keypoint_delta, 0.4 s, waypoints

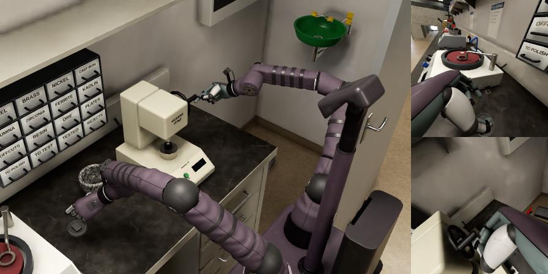R 4 1121 1574, -84 49 -23, -11 26 96, 0, tips 22 46 89, 16 41 140, 6 35 79, -9 32 70, -22 32 63. L -417 1295 1144, -48 75 45, 68 0 73, 31, tips 15 -9 140, 15 -74 140, 7 -35 80, -9 -32 70, -22 -31 62. Camera 1445, 2 64 77, 100 -3 0

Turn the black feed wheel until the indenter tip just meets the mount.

R479469516500499499500499499t500499500i500500501m500500500r500500500l500500500 L500500500496500497502501503t500500500i500500500m500500500r500500500l500500499
